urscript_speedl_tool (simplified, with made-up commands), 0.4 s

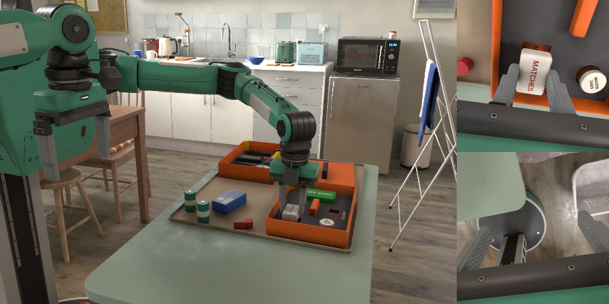R -245 219 626, 0 100 0, -38 0 -93, 110. L 157 444 909, 0 100 0, 93 0 -36, 36. Base. Camera 510, 0 31 95, 100 0 0

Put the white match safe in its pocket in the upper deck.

right: speedl(in_tool([0.000, 0.000, 0.000, 0.00, 0.00, 0.00]), a=5)
right: rq_move(0)
left: speedl(in_tool([0.000, 0.000, 0.058, 0.00, 0.00, 0.00]), a=5)
left: rq_move(181)
set_base([0.000, 0.000, 0.000])
